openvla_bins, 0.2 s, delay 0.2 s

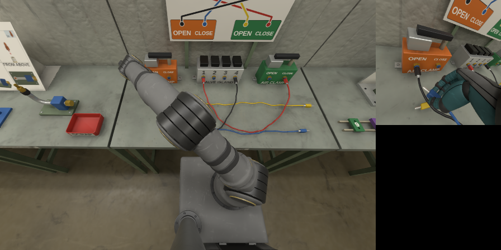R -164 -174 685, -30 36 88, 73 -51 46, 10, tips 13 29 104, 18 51 105, 3 51 105. Base. Head 0 62. Camera 618, 0 -47 -88

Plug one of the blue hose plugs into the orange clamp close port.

140 122 131 123 135 155 0 129 129 128 128 127 129 128 128 128 128 128 128 128 128
